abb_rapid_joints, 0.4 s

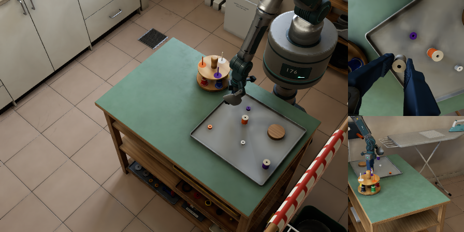R joints 33 39 115 1 26 38, 441 -265 896, 0 1 -100, 95 30 1, 29. Torso joints 247. Base. Camera 1568 -210 2331, -55 -18 -81, -26 96 -4
MoveAbsJ [33.1,38.8,115.2,1.1,25.8,38.4], vmax, fine, tool0;
g_MoveTo 29.2;
Set_torso [247.3];
Set_base [0.0,0.0,0.0];

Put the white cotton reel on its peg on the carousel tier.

MoveAbsJ [42.2,28.7,121.2,0.4,30.4,28.5], vmax, fine, tool0;
g_MoveTo 19.5;
Set_base [0.1,0.0,0.0];
